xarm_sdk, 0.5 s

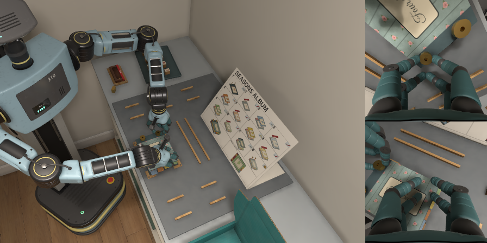R 547 157 74, 6 64 -77, 100 -9 0, 17, tips 19 -16 131, 19 17 131, -19 16 131, -19 -16 131. L 431 252 62, 0 0 -100, -97 -23 0, 18, tips 19 17 131, 19 -17 131, -19 -6 127, -19 6 127. Base. Camera 903 -374 1132, -30 53 -79, 84 54 4
right.set_servo_cartesian([546.9, 157.3, 73.6, 179.8, -39.9, 84.8])
right.set_gripper_position(126)
right.move_thumb(18.7, -16.2, 130.6)
right.move_index(18.6, 16.5, 131.2)
right.move_middle(-18.6, 15.9, 130.9)
right.move_ring(-18.6, -16.3, 131.0)
left.set_servo_cartesian([431.4, 252.2, 61.7, 179.8, 0.0, -76.8])
left.set_gripper_position(136)
left.move_thumb(19.2, 16.8, 130.9)
left.move_index(18.6, -17.3, 130.9)
left.move_middle(-18.6, -6.1, 127.2)
left.move_ring(-18.6, 6.4, 127.2)
base.move(0.0, 0.0, 0.0)

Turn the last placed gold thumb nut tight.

right.set_servo_cartesian([547.1, 157.2, 67.0, 179.9, -39.8, 84.7])
right.set_gripper_position(129)
right.move_thumb(18.7, -16.1, 130.3)
right.move_index(18.6, 16.5, 131.6)
right.move_middle(-18.6, 17.9, 132.9)
right.move_ring(-18.6, -18.4, 132.9)
left.set_servo_cartesian([439.0, 252.7, 60.9, 179.8, -0.1, -96.9])
left.set_gripper_position(29)
left.move_thumb(18.2, 8.7, 127.9)
left.move_index(18.6, -3.4, 126.0)
left.move_middle(-18.6, -4.2, 126.3)
left.move_ring(-18.6, 4.6, 126.6)
